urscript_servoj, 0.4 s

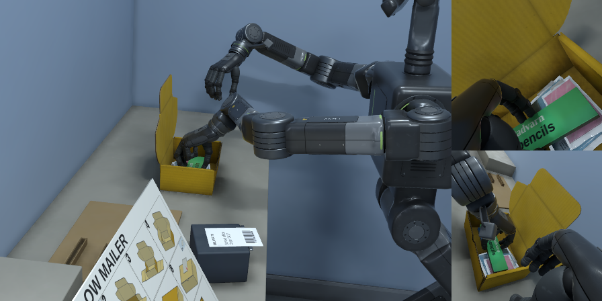R joints 65 67 -41 92 109 -74 -25, 491 -317 1023, -1 24 -97, 66 73 17, 39, tips 15 20 125, 21 74 125, 4 74 125, -12 75 121, -28 77 109. L joints 84 -7 -94 67 42 -76 83, 559 -141 855, 5 0 -100, -100 0 -5, 40, tips 15 -14 125, 24 -69 126, 6 -70 125, -10 -43 56, -22 -42 51. Torso joints 262. Base. Camera 404 1346 1502, 4 -93 -37, -99 -7 8
servoj([1.1367, 1.1646, -0.7237, 1.6083, 1.8984, -1.2904, -0.4426]) # right
rq_move(151) # right
set_thumb([0.015, 0.020, 0.125]) # right
set_index([0.021, 0.074, 0.125]) # right
set_middle([0.004, 0.074, 0.125]) # right
set_ring([-0.012, 0.075, 0.121]) # right
set_little([-0.028, 0.077, 0.109]) # right
servoj([1.4594, -0.1263, -1.6362, 1.1720, 0.7263, -1.3222, 1.4422]) # left
rq_move(149) # left
set_thumb([0.015, -0.014, 0.125]) # left
set_index([0.024, -0.069, 0.126]) # left
set_middle([0.006, -0.070, 0.125]) # left
set_ring([-0.010, -0.043, 0.056]) # left
set_little([-0.022, -0.042, 0.051]) # left
set_torso([0.262])
set_base([0.000, 0.000, 0.0000])

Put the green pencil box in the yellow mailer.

rq_move(150) # right
set_ring([-0.012, 0.076, 0.121]) # right
set_little([-0.028, 0.078, 0.109]) # right
servoj([1.4557, -0.1260, -1.6383, 1.1710, 0.7221, -1.3180, 1.4446]) # left
rq_move(134) # left
set_thumb([0.015, -0.011, 0.124]) # left
set_index([0.024, -0.072, 0.125]) # left
set_middle([0.006, -0.073, 0.125]) # left
set_little([-0.021, -0.041, 0.051]) # left
set_base([0.000, 0.000, -0.0003])
